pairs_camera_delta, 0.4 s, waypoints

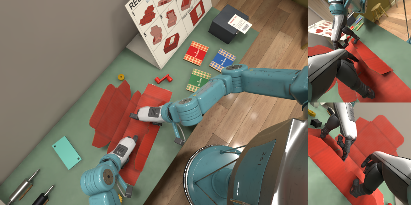R -30 70 758, -14 29 95, -97 -25 -7, 28, tips 17 17 106, 16 78 107, 6 44 74. L -91 178 740, -1 30 95, -41 87 -28, 71, tips 15 13 122, 15 -103 124, 6 -44 74. Base. Camera 770, 0 -32 -95

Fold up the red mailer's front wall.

R: position x=+32 y=-9 z=-28 rotation rx=+0.4 ry=-13.3 rz=-13.4 grip=+2 thumb thumb_x=-1 thumb_y=-3 thumb_z=+0 index index_x=+0 index_y=+0 index_z=+0 middle middle_x=+0 middle_y=-1 middle_z=+0 | L: position x=+2 y=+7 z=+11 rotation rx=-1.3 ry=+0.3 rz=+0.9 grip=-15 thumb thumb_x=-3 thumb_y=-7 thumb_z=+1 index index_x=+5 index_y=+13 index_z=+3 middle middle_x=+0 middle_y=+0 middle_z=+0
